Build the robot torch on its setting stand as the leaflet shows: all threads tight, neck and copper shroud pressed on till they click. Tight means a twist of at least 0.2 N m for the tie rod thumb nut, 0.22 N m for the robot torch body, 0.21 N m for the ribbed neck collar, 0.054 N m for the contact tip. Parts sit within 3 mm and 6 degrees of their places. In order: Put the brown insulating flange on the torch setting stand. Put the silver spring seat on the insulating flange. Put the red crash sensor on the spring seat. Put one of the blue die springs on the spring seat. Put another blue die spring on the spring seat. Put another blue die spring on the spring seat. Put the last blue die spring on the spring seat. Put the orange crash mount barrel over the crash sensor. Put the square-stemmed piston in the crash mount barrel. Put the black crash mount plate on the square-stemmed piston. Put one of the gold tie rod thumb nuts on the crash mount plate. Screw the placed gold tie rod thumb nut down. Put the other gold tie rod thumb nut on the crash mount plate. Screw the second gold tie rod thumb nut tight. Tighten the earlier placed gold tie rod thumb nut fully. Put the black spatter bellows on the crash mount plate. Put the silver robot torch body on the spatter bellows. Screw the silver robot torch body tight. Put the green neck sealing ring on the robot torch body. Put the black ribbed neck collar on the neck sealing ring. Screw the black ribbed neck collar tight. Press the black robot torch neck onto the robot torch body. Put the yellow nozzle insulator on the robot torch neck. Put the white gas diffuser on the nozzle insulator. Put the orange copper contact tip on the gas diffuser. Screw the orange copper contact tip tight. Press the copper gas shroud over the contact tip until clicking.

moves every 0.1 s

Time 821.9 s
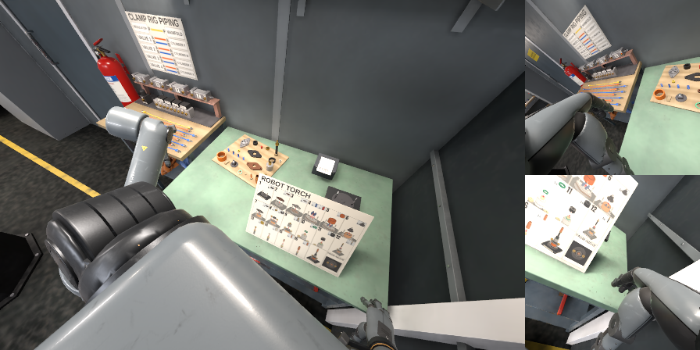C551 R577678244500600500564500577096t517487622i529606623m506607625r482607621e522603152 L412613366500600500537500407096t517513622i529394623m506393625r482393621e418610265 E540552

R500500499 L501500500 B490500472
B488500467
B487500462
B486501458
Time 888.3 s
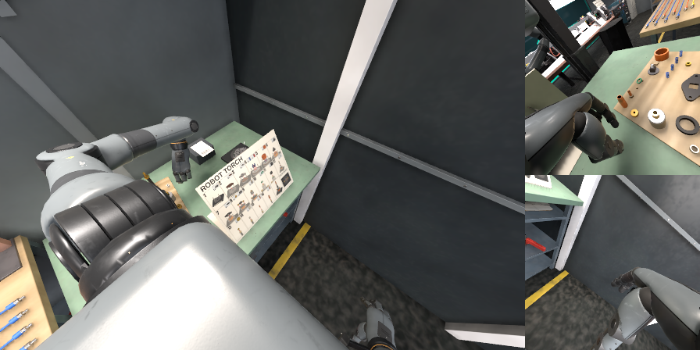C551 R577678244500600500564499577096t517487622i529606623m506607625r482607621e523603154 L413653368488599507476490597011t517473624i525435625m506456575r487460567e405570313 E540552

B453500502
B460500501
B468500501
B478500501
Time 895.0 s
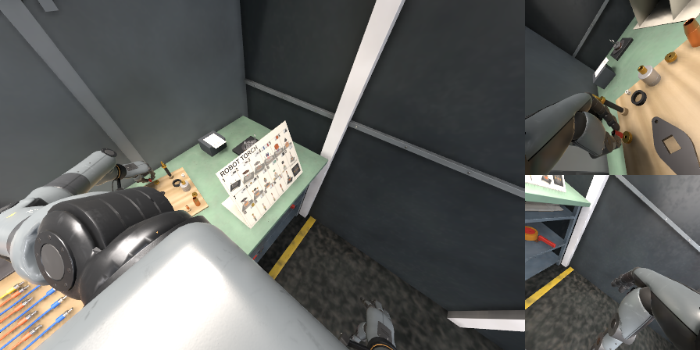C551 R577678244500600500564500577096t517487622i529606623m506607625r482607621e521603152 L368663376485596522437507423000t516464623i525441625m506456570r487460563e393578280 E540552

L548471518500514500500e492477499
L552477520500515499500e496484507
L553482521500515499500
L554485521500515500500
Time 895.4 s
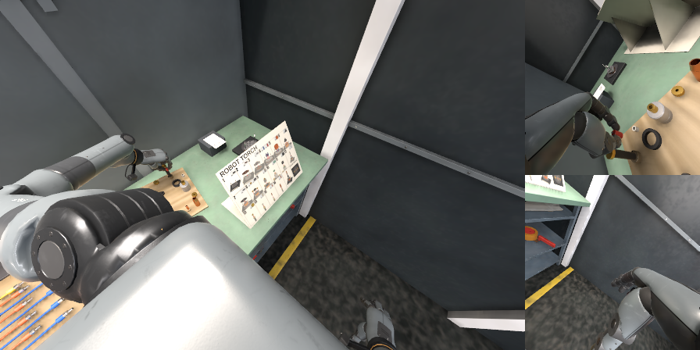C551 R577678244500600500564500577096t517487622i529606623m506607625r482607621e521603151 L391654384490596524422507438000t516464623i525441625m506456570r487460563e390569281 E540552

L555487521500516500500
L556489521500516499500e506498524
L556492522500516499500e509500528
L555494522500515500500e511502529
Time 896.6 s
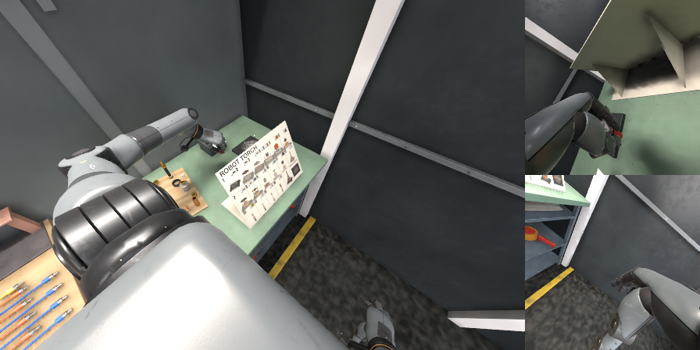C551 R577678244500600500564500577096t517487622i529606623m506607625r482607621e521603151 L448649406504597525401507489000t517463623i524443625m506456570r487460563e407575312 E540552

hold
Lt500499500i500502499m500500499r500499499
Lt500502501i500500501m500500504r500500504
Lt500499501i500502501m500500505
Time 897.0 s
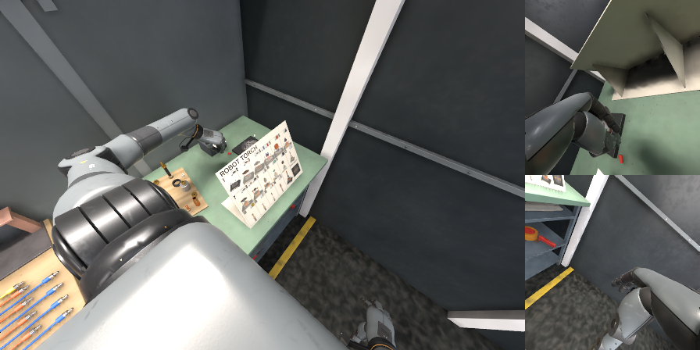C551 R577678244500600500564500577096t517487622i529606623m506607625r482607621e521603151 L448649406505597525401508489000t517462623i524445625m506457572r487460565e407575312 E540552

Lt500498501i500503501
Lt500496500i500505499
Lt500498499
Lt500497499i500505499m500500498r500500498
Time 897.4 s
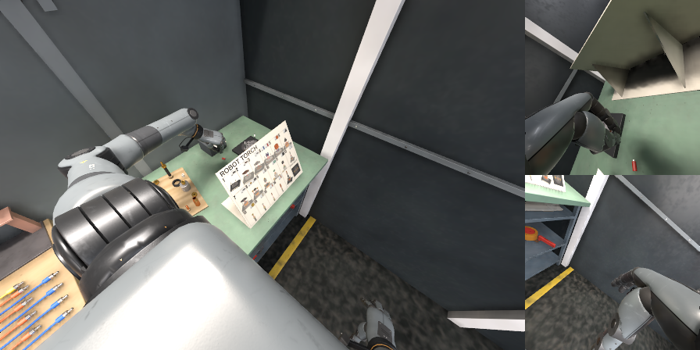C551 R577678244500600500564500577096t517487622i529606623m506607625r482607621e521603151 L448649406505597525401508489000t517460623i524448625m506456575r487460567e407575312 E540552

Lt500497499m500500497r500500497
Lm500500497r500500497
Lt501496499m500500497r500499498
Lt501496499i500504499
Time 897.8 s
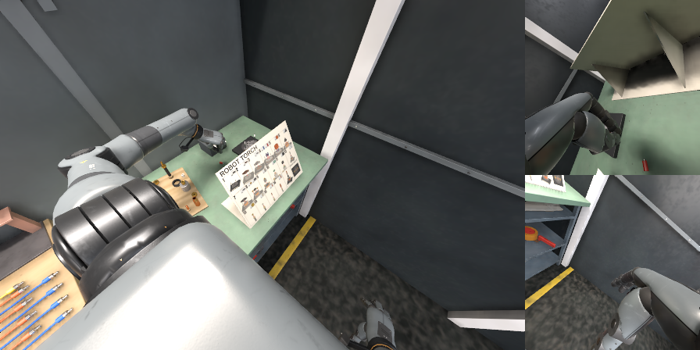C551 R577678244500600500564500577096t517487622i529606623m506607625r482607621e521603151 L448649406505597525401508489000t516460624i524449625m506456571r487459563e407575312 E540552

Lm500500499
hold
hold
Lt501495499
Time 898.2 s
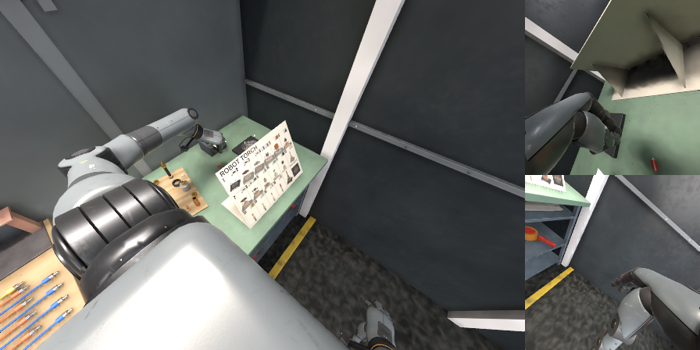C551 R577678244500600500564500577096t517487622i529606623m506607625r482607621e521603151 L448649406505597525401508489000t516460624i524449625m506456571r487459563e407575312 E540552

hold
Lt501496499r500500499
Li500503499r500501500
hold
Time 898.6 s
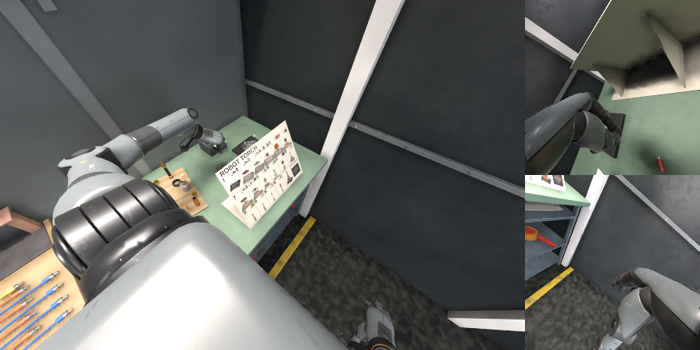C551 R577678244500600500564500577096t517487622i529606623m506607625r482607621e521603151 L448649406505597525401508489000t516460624i524449625m506456571r487459563e407575312 E540552

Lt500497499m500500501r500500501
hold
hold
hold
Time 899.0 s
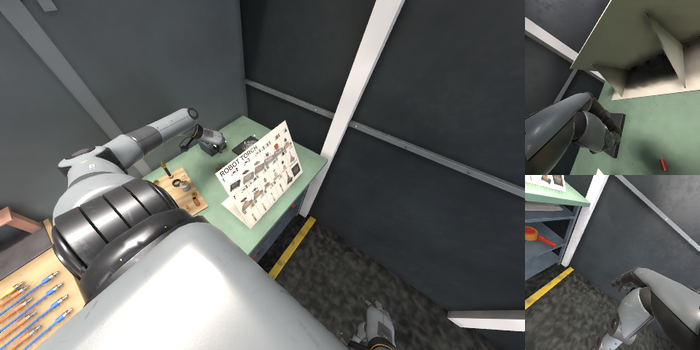C551 R577678244500600500564500577096t517487622i529606623m506607625r482607621e521603151 L448649406505597525401508489000t516460624i524449625m506456571r487459563e407575312 E540552

Lm500500499
hold
Lr500500499
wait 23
Li500502499
Lt500505501i501491502
Lt500520503i502472504m500500502r500500501
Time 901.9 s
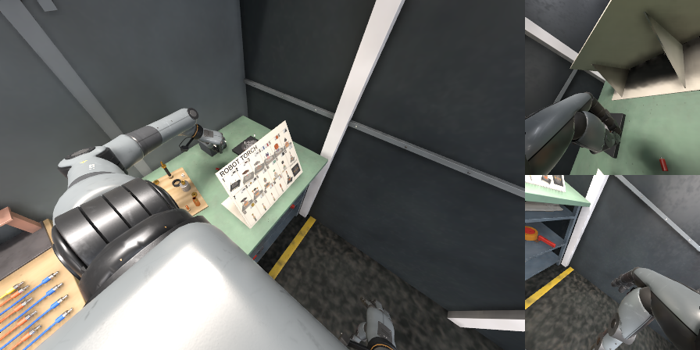C551 R577678244500600500564500577096t517487622i529606623m506607625r482607621e521603151 L448649406505597525401508489000t516460624i524447626m506456570r487459563e407575312 E540552

Lt500542501i504460502m500500503r500500502
Lt502538499i504463498m500500504r500500504
Lt501530496
Lt501518496i502484496
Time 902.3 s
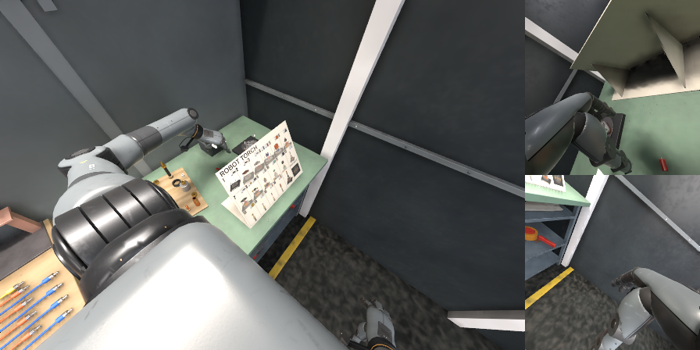C551 R577678244500600500564500577096t517487622i529606623m506607625r482607621e521603151 L448649406505597525401508489056t517502625i528404627m506456574r487459566e407575312 E540552

hold
hold
hold
hold
B501500500
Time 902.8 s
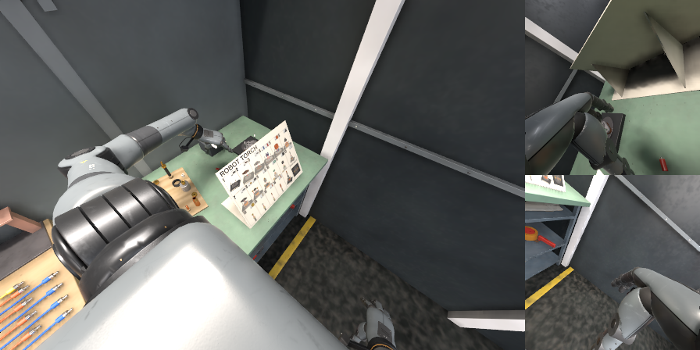C551 R577678244500600500564500577096t517487622i529606623m506607625r482607621e521603151 L448649406505597525401508489071t517512622i529395624m506456575r487459567e407575312 E540552

B508500500
B519500500
B531500500
B542500500
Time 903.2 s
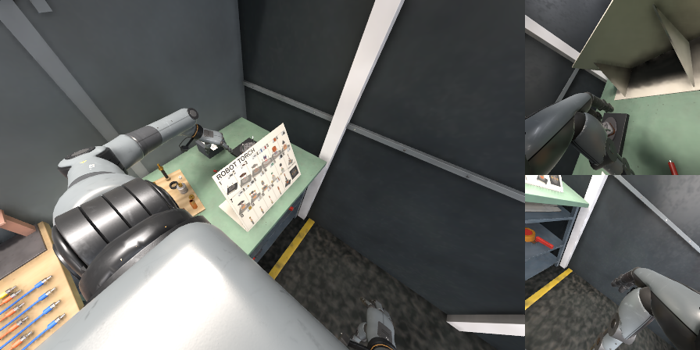C551 R578678245501600501564499577096t517487622i529606623m506607625r482607621e522603153 L448649407505596526401508489071t517512622i529395624m506456575r487459567e408575314 E540552

B551500500
B558500500
B562500500
B564500501
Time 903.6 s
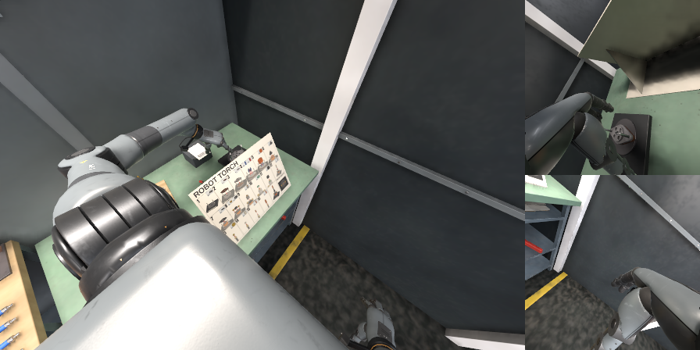C551 R577678244500600500564500577096t517487622i529606623m506607625r482607621e521603151 L448649406505597525401508489071t517512622i529394624m506456575r487459567e407575312 E540552

B564500501
B562500501
B556500501
B549500501
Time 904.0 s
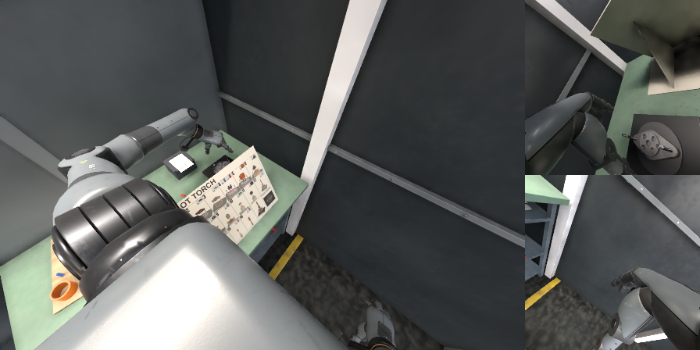C551 R577678243500600500564500577096t517487622i529606623m506607625r482607621e520603150 L448649406504597525401507489071t517512622i529394624m506456575r487459567e406575312 E540552

B540500500
B529500500
B517500500
hold
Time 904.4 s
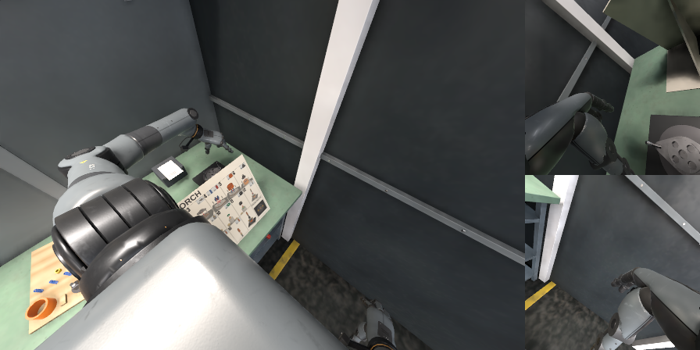C551 R576678243500600500564500577096t517487622i529606623m506607625r482607621e520603150 L448650406504597525401507489071t517512622i529394624m506456575r487459567e406575311 E540552

hold
L489499489497508500500t500499500i500501500 B500500500
L480502481494517502500t499494501i499506501
L473505475491525504500t499489501i499511501
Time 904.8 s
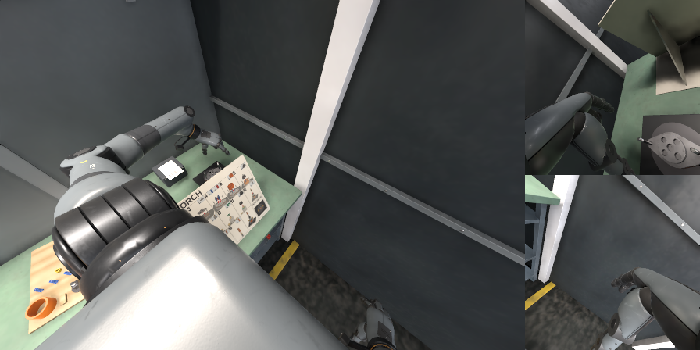C551 R577678244500600500564499577096t517487622i529606623m506607625r482607621e522603152 L444649402506598521400506501067t517510622i529397624m506456575r487459567e408575314 E540552

L467507468489531505500t500486500i499515498
L463506463488534507500t500486494i499513494
L461507460488536509500t500486487i499512488
L461508460490536510500t500488486i499512487
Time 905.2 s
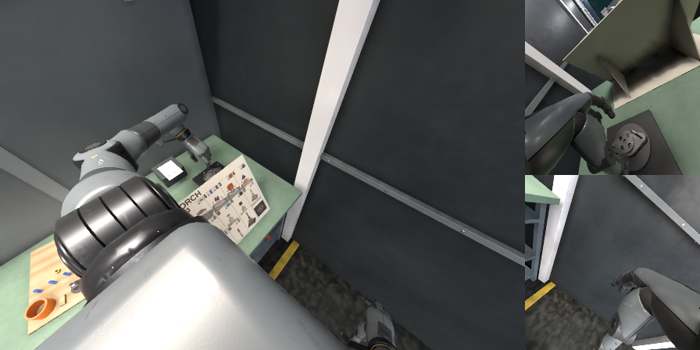C551 R577678244500600500564500577096t517487622i529606623m506607625r482607621e521603151 L428653386502600503412500548038t517491617i527417618m506456575r487459567e412575318 E540552

L462510461491536511500t500490490i499511491e499493502
L463511461492536513500t500490496i499510496
L462513459494536514500t500490499
L462517458496535514500t500495500i499505500
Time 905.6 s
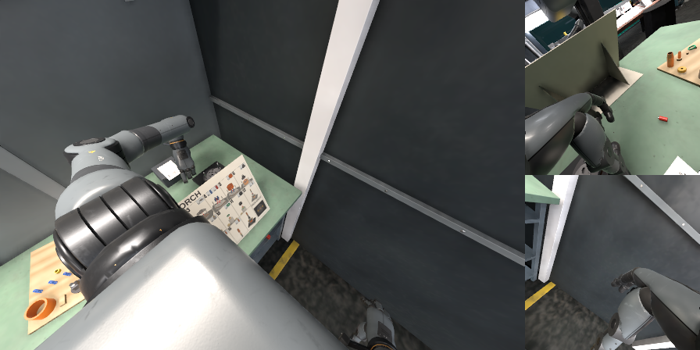C551 R577678244500600500564500577096t517487622i529606623m506607625r482607621e521603151 L411658369483599497450495586019t517478608i526430609m506456575r487459567e407571315 E540552

L463521459498535514500t500499500i499505500
L468525463500531512500
L474528469501526510500t500499500
L483527480501517507500t500497500
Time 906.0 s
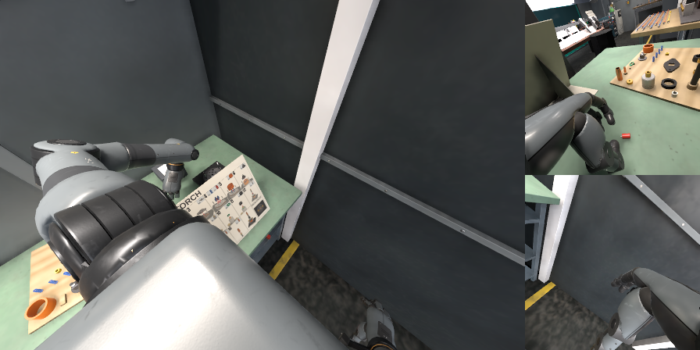C551 R577678244500600500564500577096t517487622i529606623m506607625r482607621e521603151 L396668353466594508496490599015t517476608i526435609m506456575r487459567e401566309 E540552

L492522490500508503500
L497513497500503501500t500499499i500502499m500500499r500500499
Lt500499500i500500499m500500501r500501500
Lt500499499i500501499m500500499
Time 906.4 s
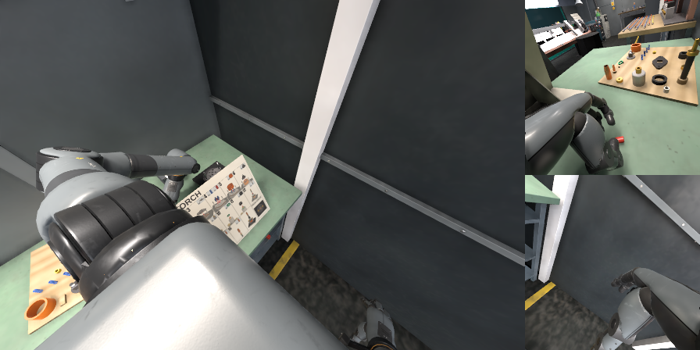C551 R577678244500600500564500577096t517487622i529606623m506607625r482607621e521603151 L394675351465593511504490599011t517474608i526436608m506456575r487459566e401570307 E540552

Lt500499500i500499501m500500501
hold
hold
hold
L499507500
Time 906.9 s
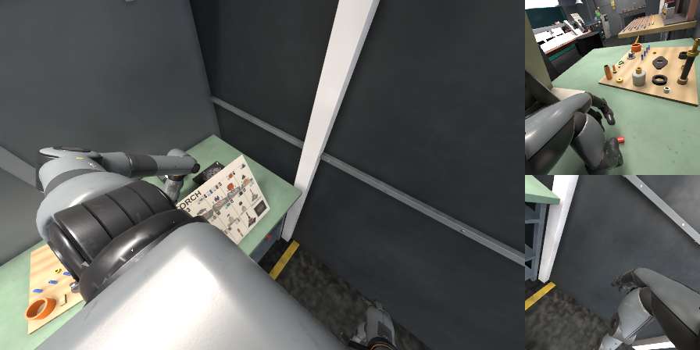C551 R577678244500600500564500577096t517487622i529606623m506607625r482607621e521603151 L394675351465593511504490599011t517473608i526435609m506456575r487460567e401570307 E540552

L499514499
L499517499
L499515500
L499512499
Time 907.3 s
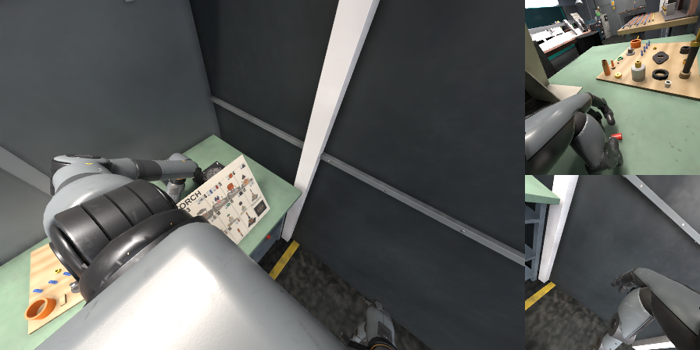C551 R577678244500600500564500577096t517487622i529606623m506607625r482607621e521603151 L393681351465593511504490599011t517473608i526435609m506456575r487460567e403576307 E540552

L499510499
L500508499
L500505501
L500503500
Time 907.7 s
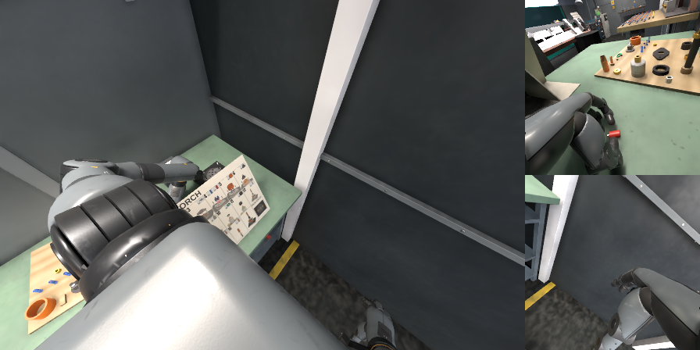C551 R577678244500600500564500577096t517487622i529606623m506607625r482607621e521603151 L393685351465593511504490599011t517473608i526435609m506456575r487460567e405579308 E540552

hold
hold
hold
L500500500
L500501500
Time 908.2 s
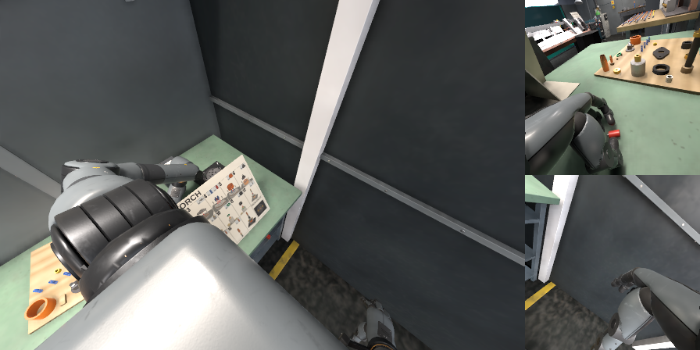C551 R577678244500600500564500577096t517487622i529606623m506607625r482607621e521603151 L393685350465593511504490599011t517473608i526435609m506456575r487460567e405579307 E540552

L500502500
L500503500
hold
L500502500
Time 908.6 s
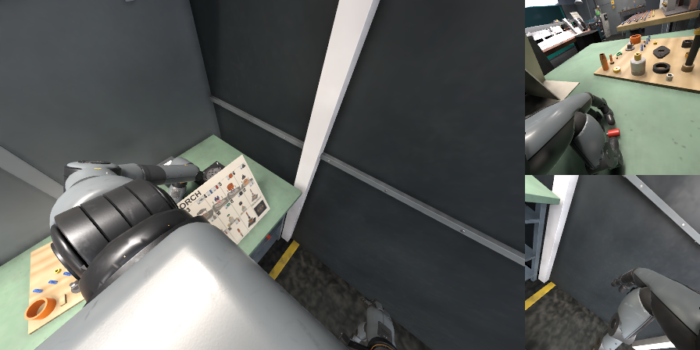C551 R577678244500600500564500577096t517487622i529606623m506607625r482607621e521603151 L393686350465593511504490599011t517473608i526435609m506456575r487460567e405580307 E540552

L500502500
L500502500
L500502500
L500503500
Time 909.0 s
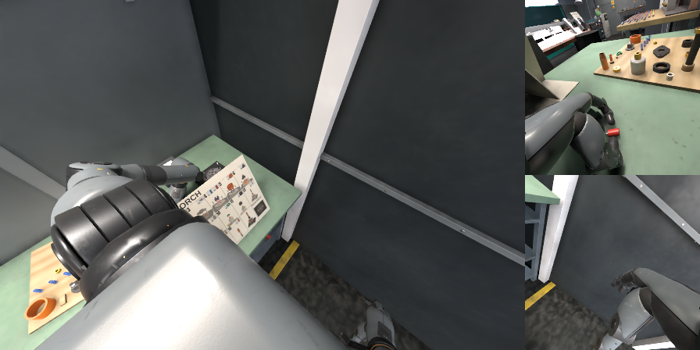C551 R577678244500600500564500577096t517487622i529606623m506607625r482607621e521603151 L393687351464593511504490599011t517473608i526435609m506456575r487460567e405580308 E540552

L500500500
hold
hold
hold
hold
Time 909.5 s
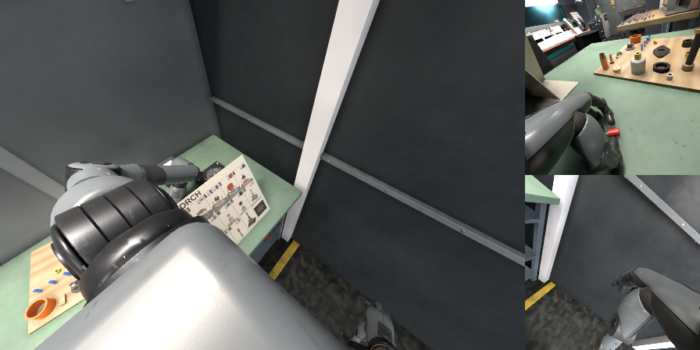C551 R577678244500600500564500577096t517487622i529606623m506607625r482607621e521603151 L393687350465593511504490599011t517473608i526435609m506456575r487460567e405580308 E540552

hold
hold
L501501501499500501500
L502501501497500501500
L502501501497500501500
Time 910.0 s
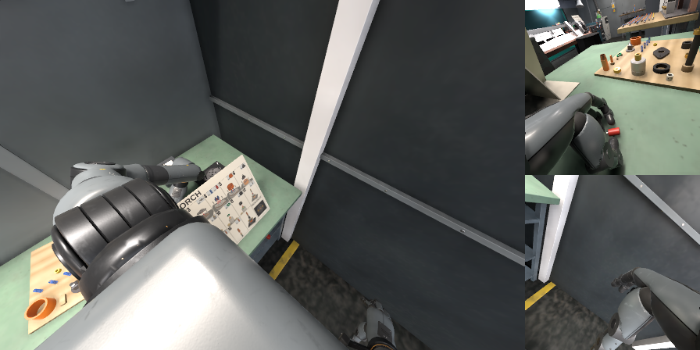C551 R577678244500600500564500577096t517487622i529606623m506607625r482607621e521603151 L394687351464593508504492600011t517473607i526435609m506456575r487460567e407581308 E540552

hold
L500501500
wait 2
Lt500496500i500504500
Li500505500
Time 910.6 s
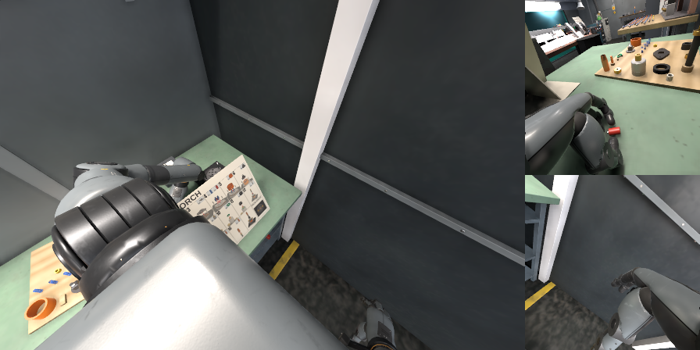C551 R577678244500600500564500577096t517487622i529606623m506607625r482607621e521603151 L394687351463593508504493600009t517472607i526436609m506456575r487460567e407582309 E540552

Lt500496500i500505500
Li500505500
Li500505500
Lt500499501i500505500
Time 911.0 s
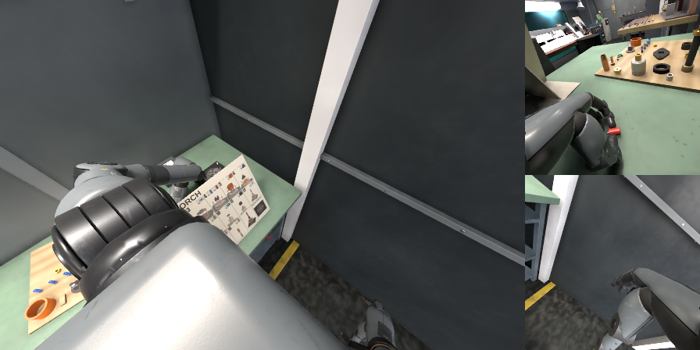C551 R577678244500600500564500577096t517487622i529606623m506607625r482607621e521603151 L394687351463593508504493600002t518468607i525443609m506456575r487460567e407582309 E540552

Lt500497501i500503500
Lt500500499i500501499m500500499
L499502500t500499499i500502498m500501497r500500497
hold
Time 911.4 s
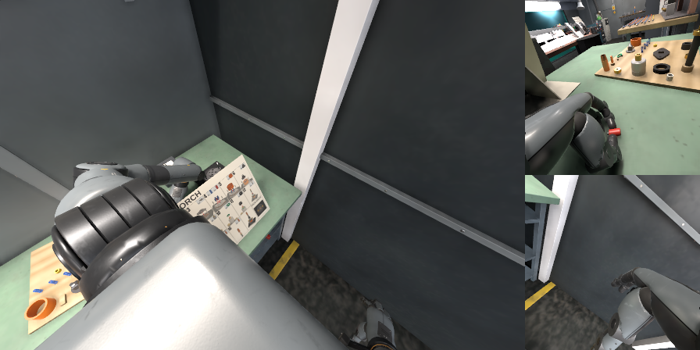C551 R577678244500600500564500577096t517487622i529606623m506607625r482607621e521603151 L393687351463593508504493600001t518468607i525444609m506456574r487460566e407582309 E540552

Lt500496500i500504499m500500497r500500497
L500500500m500500497r500500497
Lt500497500m500500497r500500497
Lm500500497r500500497
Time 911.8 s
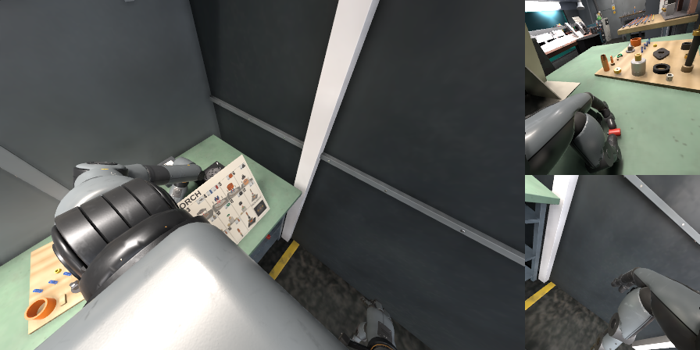C551 R577678244500600500564500577096t517487622i529606623m506607625r482607621e521603151 L394687351463593508504493600000t518467607i525445609m506457570r487460562e407582309 E540552

hold
L500499500m500500497r500499499
L500497500
L499495500i500502499m500499499r500498499
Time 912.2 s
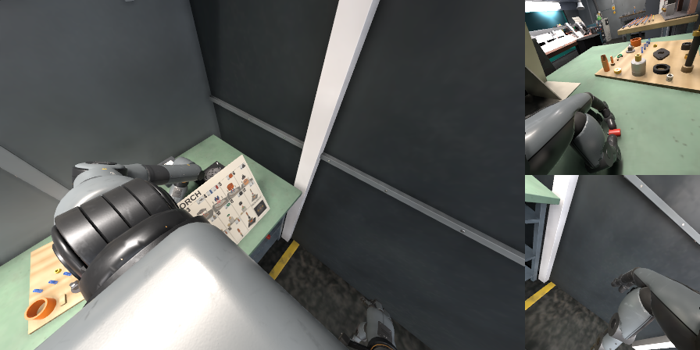C551 R577678244500600500564500577096t517487622i529606623m506607625r482607621e521603151 L394686351463593508504493600000t517467607i525445609m506457567r487459560e407581309 E540552

L499493499r500499500
L500492499t501498499m500499501r500500501
L501491500
L500493500
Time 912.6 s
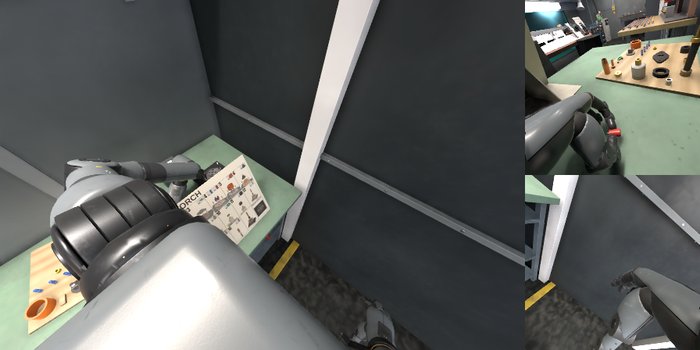C551 R577678244500600500564500577096t517487622i529606623m506607625r482607621e521603151 L394683351463593508504493600001t517468607i525445609m506456567r487459560e405578308 E540552

L500497500
hold
hold
hold
hold
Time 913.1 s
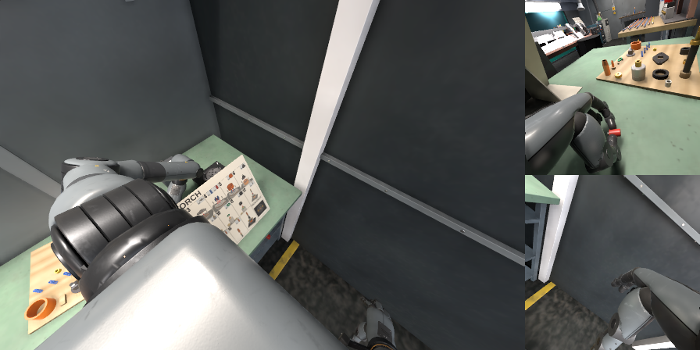C551 R577678244500600500564500577096t517487622i529606623m506607625r482607621e521603151 L394682351463593508504493600001t517468607i525445609m506456568r487459560e405578308 E540552

L500492500
L500484500
L500480500
L500479500
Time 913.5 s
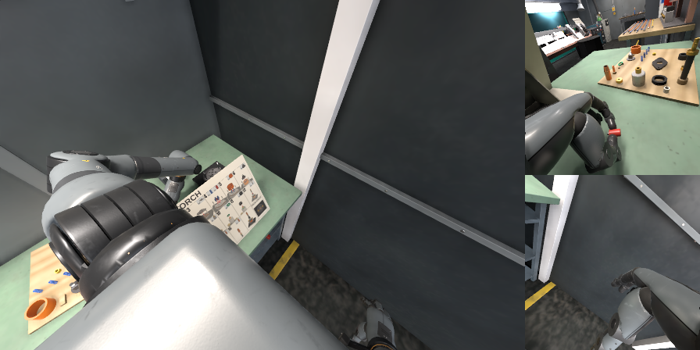C551 R577678244500600500564500577096t517487622i529606623m506607625r482607621e521603151 L393675351463593508504493600001t517468607i525445609m506456568r487459560e403573308 E540552

L500479500
L500480500
L501479500
L500478501
